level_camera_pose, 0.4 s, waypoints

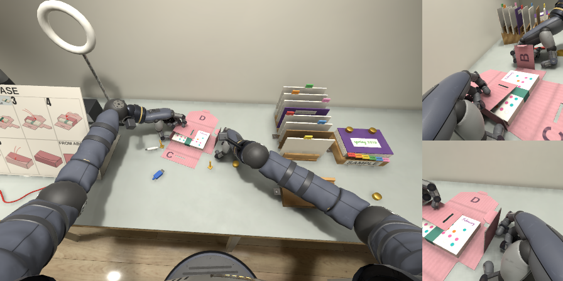R 23 607 420, -57 81 15, 22 -3 98, 30, tips 16 16 107, 16 79 107, 6 44 74, -10 40 66, -21 39 59. L -132 590 472, 45 88 -15, -79 31 -54, 37, tips 15 -11 112, 15 -82 113, 6 -44 74, -10 -40 66, -21 -39 59. Base. Camera 1409, 0 81 59, 100 0 0
R506652355443581515522497598030t500500500i500500500m500500500r500500500l500500500 L467647368545588485421531446037t500500500i500500500m500500500r500500500l500500500 B500500500

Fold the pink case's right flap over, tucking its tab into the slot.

R503650357451579536531477592030i499500501l501500500 L467649368544589484421529445035t501501500i499502501
